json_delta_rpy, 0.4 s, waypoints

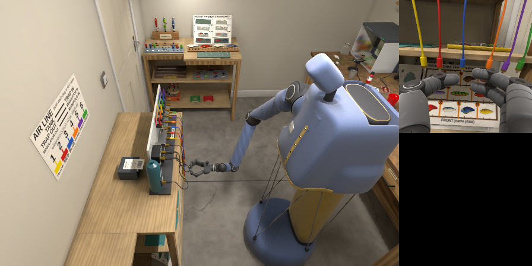R 719 -360 457, 100 1 -2, 1 -100 0, 23, tips 0 -23 159, 15 21 160, -15 22 161. Base. Camera 657 935 2076, -1 -73 -69, -100 1 0

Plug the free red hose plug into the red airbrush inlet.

{"arm": {"position": {"x": 19.2, "y": 56.3, "z": 19.8}, "rotation": {"roll": 2.0, "pitch": 0.2, "yaw": -0.5}, "grip": 0.17, "thumb": {"thumb_x": 0.0, "thumb_y": -1.8, "thumb_z": -0.1}, "index": {"index_x": 0.0, "index_y": 1.9, "index_z": 0.0}, "middle": {"middle_x": 0.0, "middle_y": 1.9, "middle_z": -0.1}}, "base": {"forward": 0.0, "left": -0.1, "turn_left": 0.0}}
